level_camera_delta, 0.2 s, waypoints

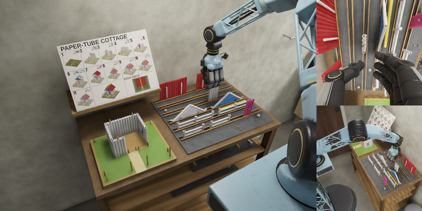R 257 707 1089, 0 100 -2, 42 -2 -91, 25, tips 0 -25 176, 30 23 178, 0 23 178, -30 23 179. Base. Camera 870, -2 62 79, 100 3 0

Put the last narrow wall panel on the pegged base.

R531503529501501500501t500500500i500500500m500501500r500500500 B500500500
